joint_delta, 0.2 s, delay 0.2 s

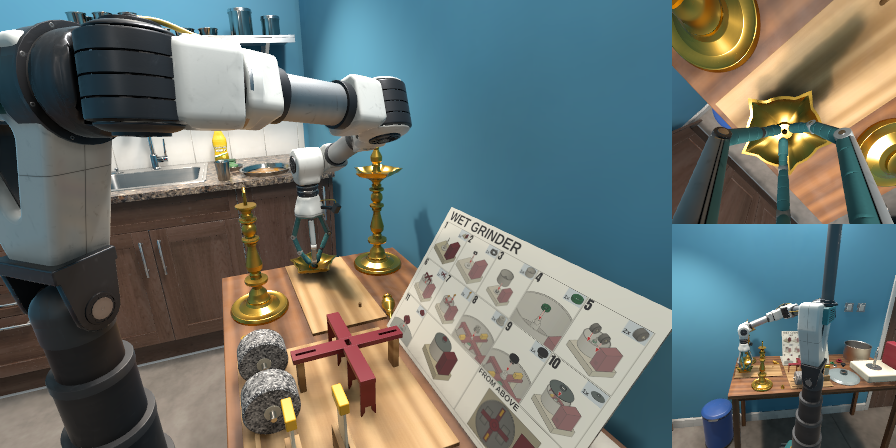R joints 83 35 -107 77 -93 67 75, 569 -145 41, 0 0 -100, -86 51 0, 14, tips 0 -11 197, 13 7 198, -12 6 198. Torso joints 401. Base. Camera -297 -559 509, 87 34 -35, 34 -94 -5

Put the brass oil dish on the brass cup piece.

R581541527611525581598499t500518493i473485488m527486488 B500500500
